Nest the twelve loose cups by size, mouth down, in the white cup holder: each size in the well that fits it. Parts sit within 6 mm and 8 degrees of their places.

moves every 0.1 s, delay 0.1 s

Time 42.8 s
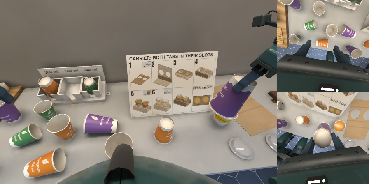C546 R575564321488598517581500558055e631535261 L407564304499599515600500510076e365539242 E494546

B499541499
B498541499
B498540500
L500500500 B498539500
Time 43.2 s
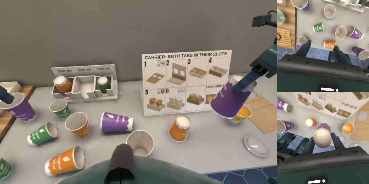C546 R576564321488598517581500558055e634535261 L407564304499599515600500510076e368539242 E494546

B499538500
B499537499
B499536499
B499534499
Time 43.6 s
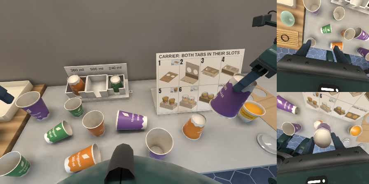C546 R576564321488598517581500558055e633535261 L407564304499599515600500510076e367539242 E494546

B499533500
B499531500
B499529500
B499526499
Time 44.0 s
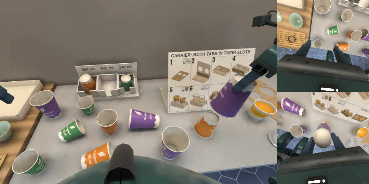C546 R576564321488598517581500558055e633535261 L407564304499599515600500510076e367539242 E494546

B499524499
B499522499
B499520500
B499517500
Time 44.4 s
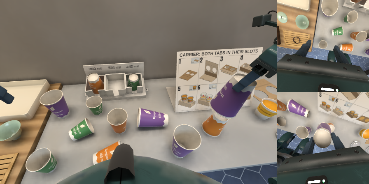C546 R575564321488598517581500558055e633535261 L407564304499599515600500510076e366539242 E494546

B499514500
B500511500
B500508500
B500505500
